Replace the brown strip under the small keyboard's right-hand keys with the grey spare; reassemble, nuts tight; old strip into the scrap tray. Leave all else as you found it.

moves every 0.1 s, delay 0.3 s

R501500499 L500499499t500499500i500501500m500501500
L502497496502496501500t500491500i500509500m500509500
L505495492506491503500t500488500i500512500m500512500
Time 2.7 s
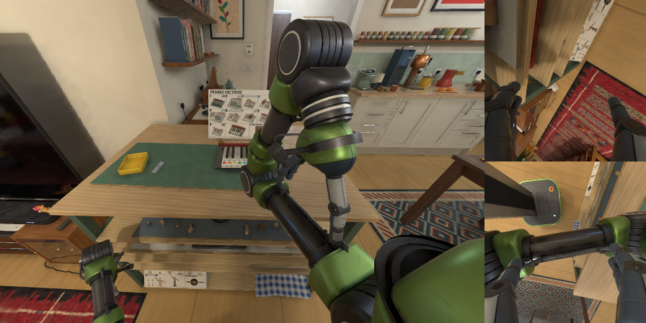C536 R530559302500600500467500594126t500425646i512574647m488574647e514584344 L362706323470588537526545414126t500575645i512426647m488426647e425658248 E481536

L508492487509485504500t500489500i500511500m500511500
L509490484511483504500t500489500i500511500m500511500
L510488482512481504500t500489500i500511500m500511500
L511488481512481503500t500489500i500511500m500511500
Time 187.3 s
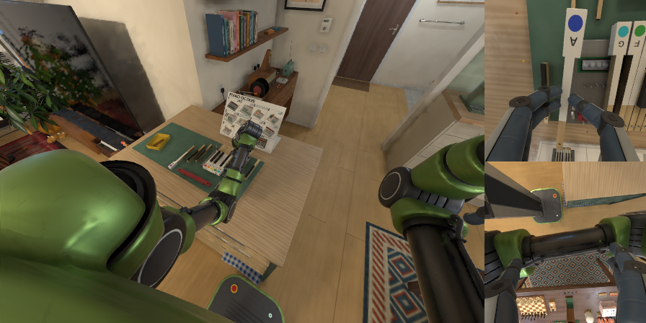C548 R575555256500600500550500587126t500425646i512574647m488574647e596579296 L496668403505600496417507555007t500512645i512488647m488488646e480642320 E530548

L484510508
L492510503
L497508500
hold
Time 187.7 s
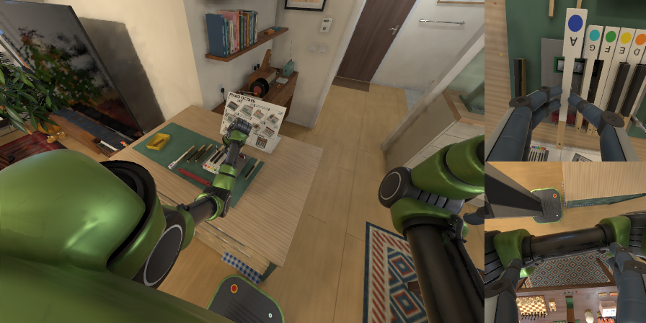C548 R575555256500600500550500587126t500425646i512574647m488574647e596579296 L485670409505600496412506547007t500512645i512488647m488488646e475640324 E530548

hold
hold
hold
hold
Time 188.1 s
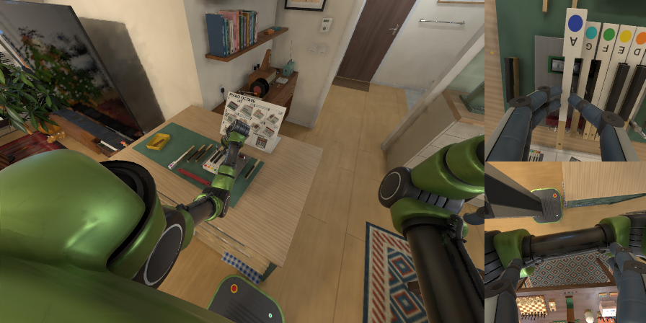C548 R575555256500600500550500587126t500425646i512574647m488574647e596579296 L484672410505600497411506546007t500512645i512488647m488488646e474640324 E530548

hold
L501498498
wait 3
L499501499500499498500
L499502499500498496500
L499503498
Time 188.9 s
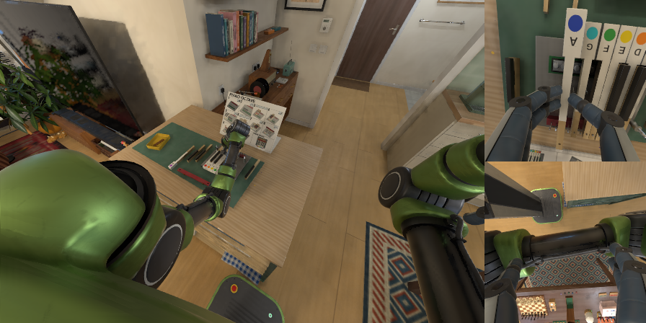C548 R575555256500600500550500587126t500425646i512574647m488574647e596579296 L484672410505600497411506546007t500512645i512488647m488488646e474640323 E530548

L500502498
hold
L500500499
hold
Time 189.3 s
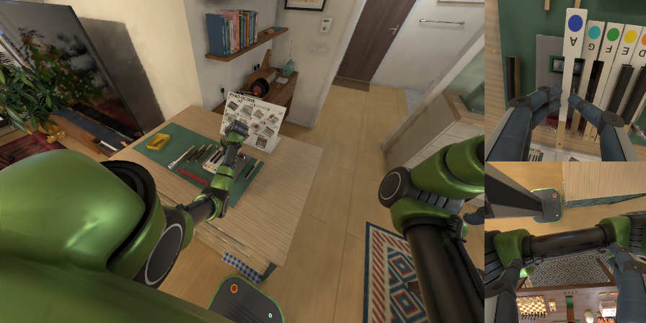C548 R575555256500600500550500587126t500425646i512574647m488574647e596579296 L484673410508600497411509545007t500512645i512488647m488488646e473641323 E530548

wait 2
L500499499
L500500499
L500502499
L500503499
L500505499
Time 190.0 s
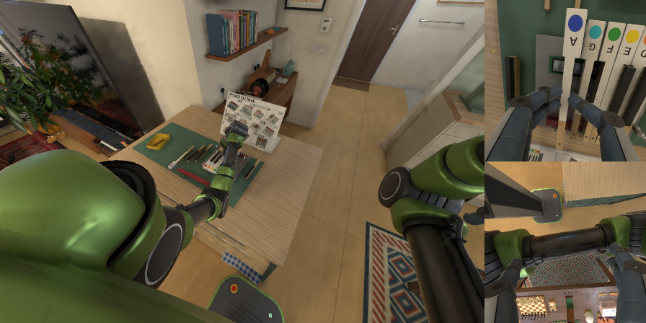C548 R575555256500600500550500587126t500425646i512574647m488574647e596579296 L484674410508600497411509545007t500512645i512488647m488488646e473641323 E530548

L500505499
L500506499500501500500
L499506499
L499506500501502500500
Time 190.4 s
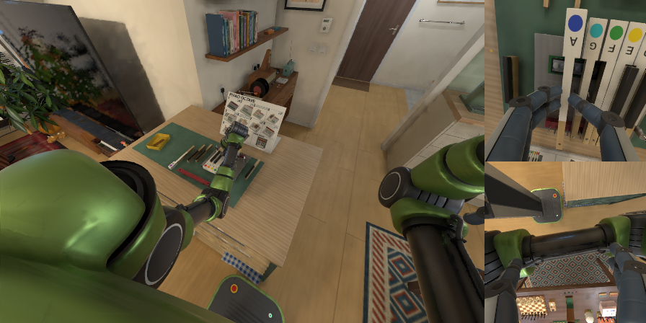C548 R575555256500600500550500587126t500425646i512574647m488574647e596579296 L484675410508600497411509545007t500512645i512488647m488488646e473641323 E530548

L498505500501502500500
L499503499
Lt500489496i500512495m500511496
hold
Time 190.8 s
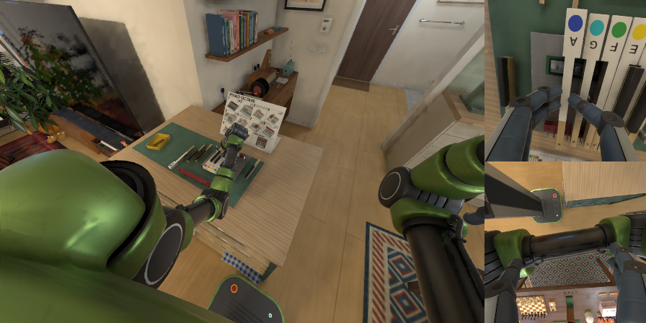C548 R575555256500600500550500587126t500425646i512574647m488574647e596579296 L484678410508600497412509546007t500512645i512488647m488488646e473642322 E530548

hold
hold
Lt500494498i500506498m500506498
L499499499t500500499i500501500m500501500
L499497499t500502500i500498500m500498500
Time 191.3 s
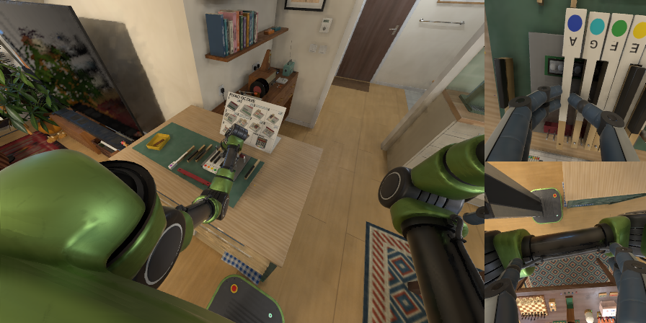C548 R575555256500600500550500587126t500425646i512574647m488574647e596580297 L484678410508600497412508547007t500512645i512488647m488488647e473642322 E530548

L499496499t500503500i500497500m500497500
L499492499t500504500i500497499m500496499
L499488499t500504500i500497499
L498483499i500498500m500498500
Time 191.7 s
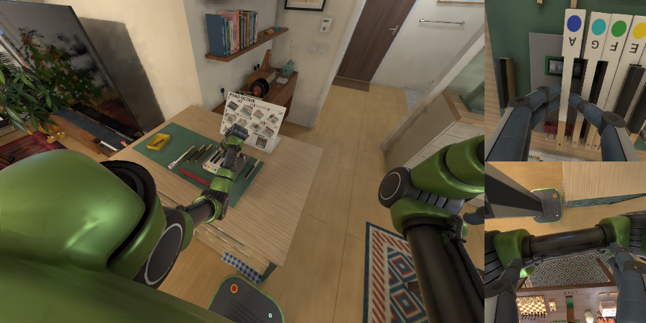C548 R575555256500600500550500587126t500425646i512574647m488574647e596579296 L484678410508600497412508547010t500513645i512486647m488486647e473642322 E530548

L495479500t500502500i500498500
L484479503
L471482506
L456488509500500501500
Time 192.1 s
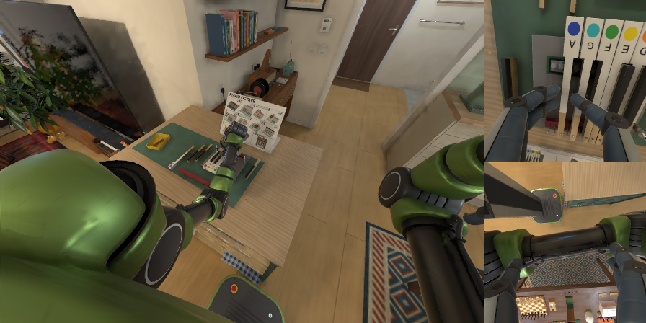C548 R575555256500600500550500587126t500425646i512574647m488574647e596579296 L483673410508600497412508547017t500517645i512483647m488483647e473641323 E530548

L447492512t500501501
L440496513
L438498514
L437499514
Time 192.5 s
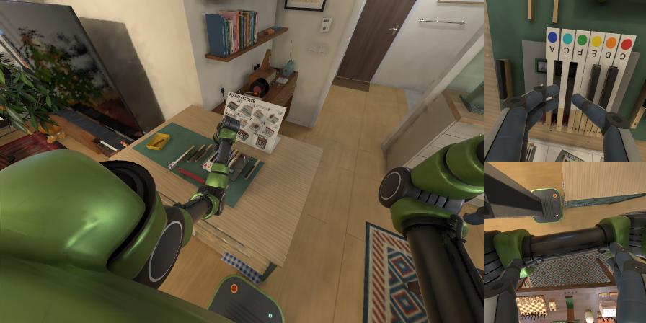C548 R575555256500600500550500587126t500425646i512574647m488574647e596579296 L472668413508600497412508547018t500518645i512482647m488482647e470640325 E530548

L437499514500501501500
L436499513
L436499513
L437498513501500501500
